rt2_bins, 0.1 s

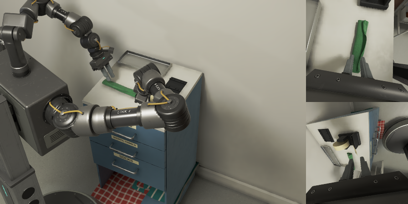R 456 -220 161, 29 43 -86, -84 -32 -44, 20. L 519 93 55, 11 -46 -88, -97 -24 0, 20. Base. Camera -454 -1250 1441, 50 53 -69, 71 -70 -2

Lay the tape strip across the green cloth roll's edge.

0 128 127 128 128 128 128 209 128 128 128 128 128 128 208 128 128 128
